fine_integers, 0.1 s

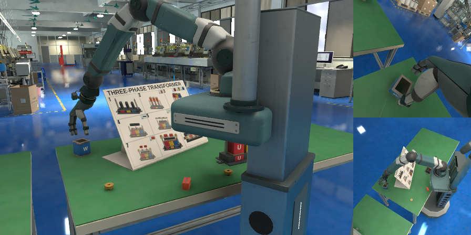R 692 100 95, -17 9 -98, 99 -2 -17, 80, tips 15 -1 125, 21 94 126, 4 94 125. Base. Camera -319 754 416, 59 -77 -23, -79 -61 -1
69214,9983,9545,-21237,-20621,864,8028,1490,-93,12452,2138,9428,12557,360,9444,12550,0,0,0

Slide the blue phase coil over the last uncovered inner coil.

68867,10128,9566,-21107,-20838,993,8038,1475,-137,12457,2133,9512,12540,364,9462,12551,0,0,0
